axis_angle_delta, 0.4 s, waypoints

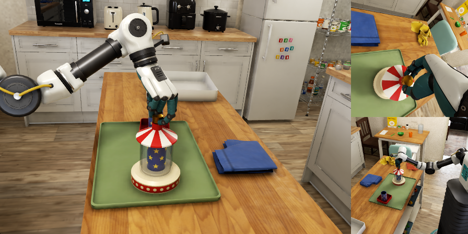R 522 -488 205, -4 17 -98, 24 -96 -18, 21, tips 14 28 124, 24 64 125, 6 64 125, -10 41 57, -21 40 51. Base. Camera 83 -1068 535, 59 69 -41, 77 -63 6

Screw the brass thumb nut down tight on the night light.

position: 0.0 -0.1 0.1; rotation: -0.01 0.01 1.00 23.7; gripper: 2.9; thumb: 0.0 -0.4 0.0; index: 0.0 0.4 0.0; middle: 0.0 0.5 0.0; ring: 0.0 -0.1 0.1; little: 0.0 -0.1 0.1
base: 0.0 0.0 0.0
